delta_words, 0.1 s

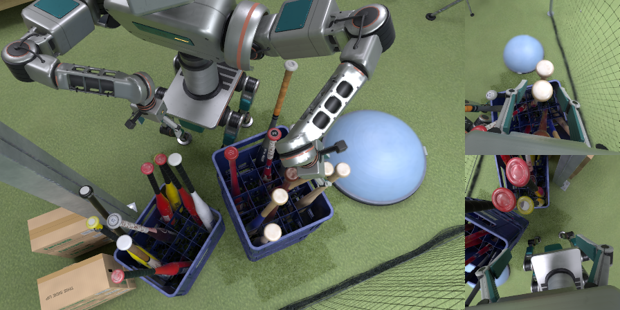R -312 1035 545, 0 100 0, -93 0 38, 144. L 247 911 328, 48 87 11, -1 13 -99, 74. Camera 1837, -4 92 39, 100 4 0

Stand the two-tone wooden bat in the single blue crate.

R right 0 L right 3 down 5 away 1 tipaway 0
